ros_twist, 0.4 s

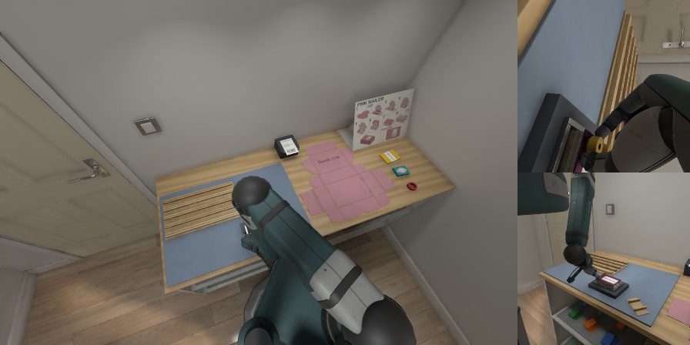R 226 345 72, 61 19 -77, -30 95 0, 8, tips 15 31 124, 15 64 125, 7 44 74. Base. Head 26 57. Camera 2 204 1023, 48 24 -84, 44 -90 0

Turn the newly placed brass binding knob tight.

twist: {linear: {x: 0.006, y: 0.003, z: -0.001}, angular: {x: -0.07, y: 1.08, z: -1.07}}
gripper: {position: 0.000}
thumb: {thumb_x: 0.002, thumb_y: 0.034, thumb_z: -0.009}
index: {index_x: 0.004, index_y: -0.033, index_z: -0.009}
middle: {middle_x: 0.000, middle_y: 0.000, middle_z: -0.011}
cmd_vel: {linear: {x: 0.000, y: 0.000}, angular: {z: 0.000}}
head: {pan: 0.00, tilt: 0.00}
